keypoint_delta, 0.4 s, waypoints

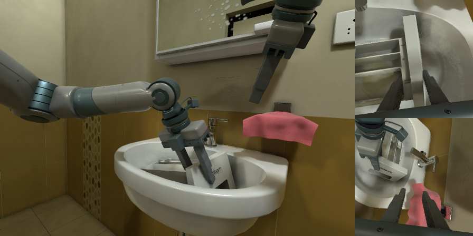R 199 -37 419, 2 76 65, 44 -59 68, 42. L 79 205 449, 43 88 18, 76 -25 -61, 45. Camera 299, 0 9 100, 100 -4 0

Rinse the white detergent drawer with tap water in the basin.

R500500500 L500505498493502509508496497
